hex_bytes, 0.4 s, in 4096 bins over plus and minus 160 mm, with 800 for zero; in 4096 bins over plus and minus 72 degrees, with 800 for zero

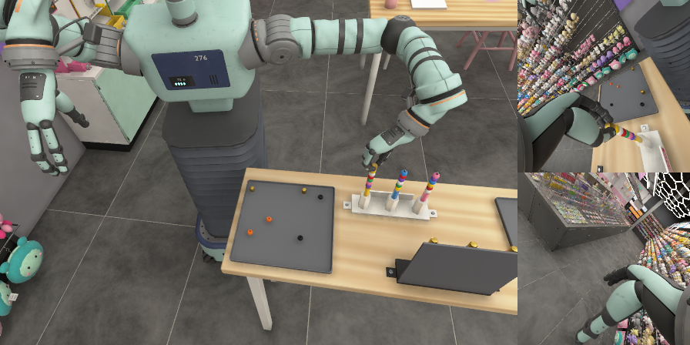R -323 341 348, 0 100 0, -3 0 -100, 81, tips 13 -10 103, 18 89 104, 3 90 105. L 219 604 486, 0 100 0, 94 0 35, 6, tips 14 -31 103, 20 -49 105, 5 -50 105. Base. Camera 1592, -7 78 62, 100 9 0

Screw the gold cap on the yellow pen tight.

7FF7F57FC80080080000080080080080080080080080080081A8007EE7F67FC3EFE1481288F82B8107998168017A181D800800800
